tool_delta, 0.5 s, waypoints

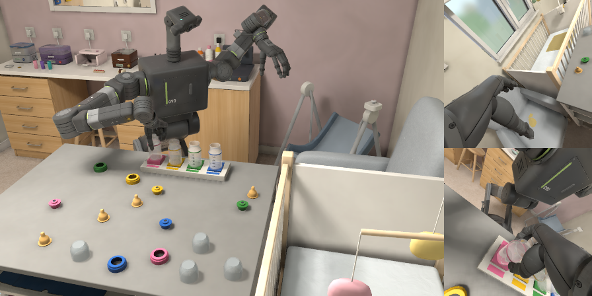R -285 741 1421, 0 100 -1, 20 1 98, 43, tips 14 17 124, 24 76 125, 6 75 125, -10 43 56, -22 42 51. L 191 502 1555, 11 98 -14, -61 17 77, 96, tips 15 12 123, 21 -106 124, 4 -106 125, -13 -107 122, -28 -104 102. Base. Camera 848, -1 47 88, 100 2 0

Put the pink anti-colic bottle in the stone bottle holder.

R500500512500500500485t504532491i498483496m500486496r500500500l501499501 L500500500 B500500500
